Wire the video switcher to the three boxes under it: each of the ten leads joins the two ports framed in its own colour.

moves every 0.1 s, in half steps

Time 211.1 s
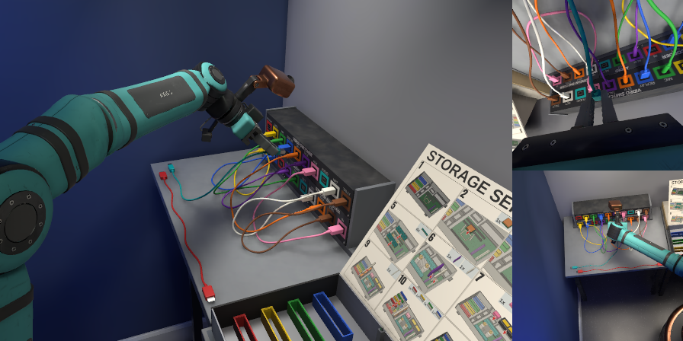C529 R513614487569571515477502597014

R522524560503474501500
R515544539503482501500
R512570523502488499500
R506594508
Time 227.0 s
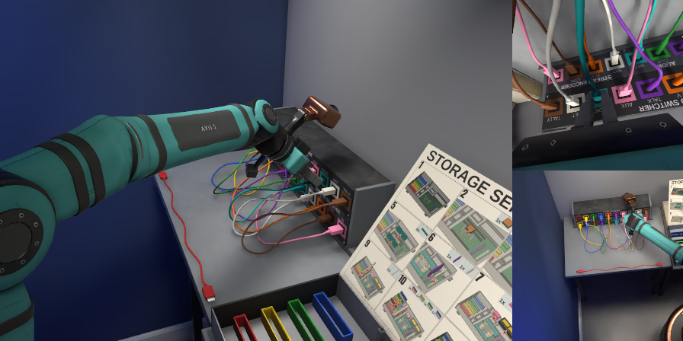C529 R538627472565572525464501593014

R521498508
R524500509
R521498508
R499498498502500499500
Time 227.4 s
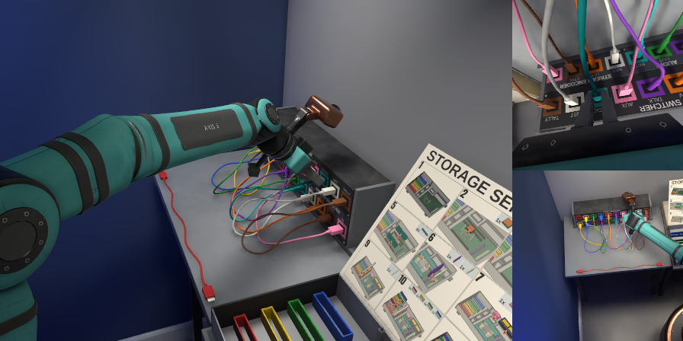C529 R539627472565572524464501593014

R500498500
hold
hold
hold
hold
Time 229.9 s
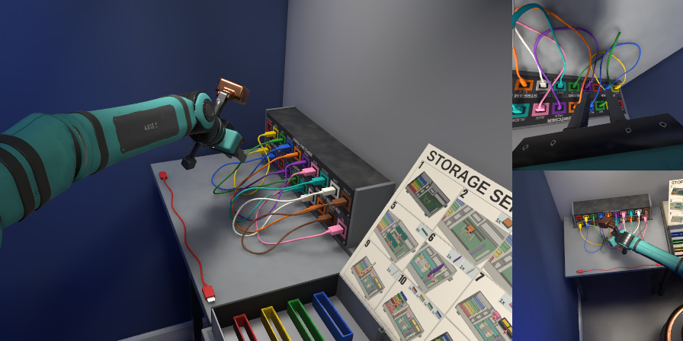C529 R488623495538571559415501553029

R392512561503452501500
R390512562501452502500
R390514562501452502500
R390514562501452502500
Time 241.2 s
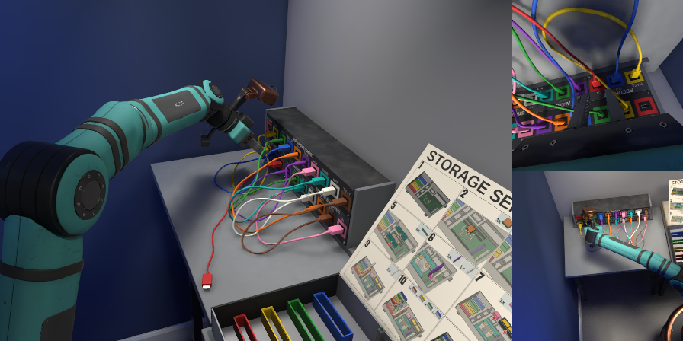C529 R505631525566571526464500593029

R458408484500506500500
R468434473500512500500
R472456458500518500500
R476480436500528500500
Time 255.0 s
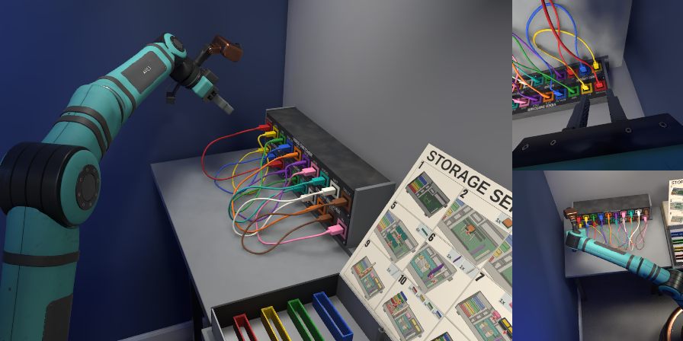C529 R483609541566571525464500593031

hold
hold
hold
hold
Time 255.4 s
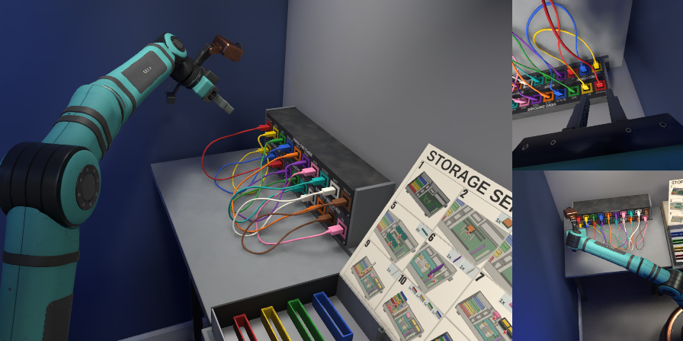C529 R483609541566571525464500593031

hold
hold
hold
hold
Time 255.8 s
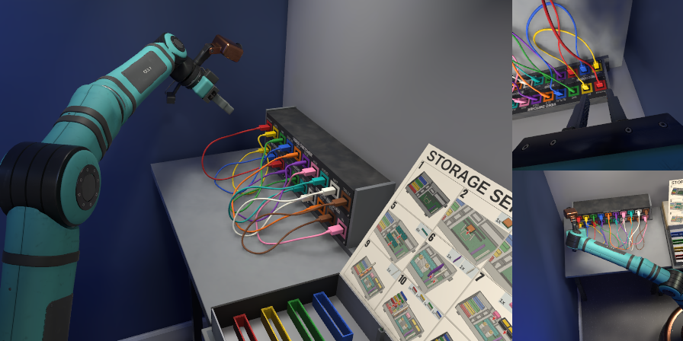C529 R483609541566571525464500593031

done
